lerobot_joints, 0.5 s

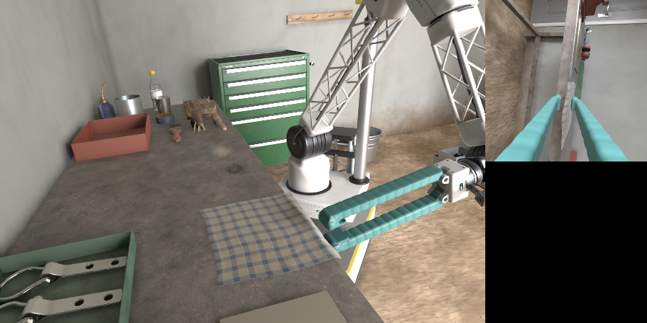R joints -57 31 121 -74 85 62, 721 297 801, 69 -69 -21, 15 -15 98, 36. Torso joints 111. Camera 1267 435 1220, -76 -50 -41, -51 85 -8
{"j1.pos": -57.0, "j2.pos": 30.9, "j3.pos": 120.6, "j4.pos": -74.0, "j5.pos": 85.0, "j6.pos": 61.9, "grip.pos": 19, "t1.pos": 111.1}

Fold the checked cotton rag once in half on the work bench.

{"j1.pos": -55.5, "j2.pos": 30.2, "j3.pos": 120.9, "j4.pos": -75.0, "j5.pos": 83.9, "j6.pos": 61.5, "grip.pos": 16, "t1.pos": 111.1}
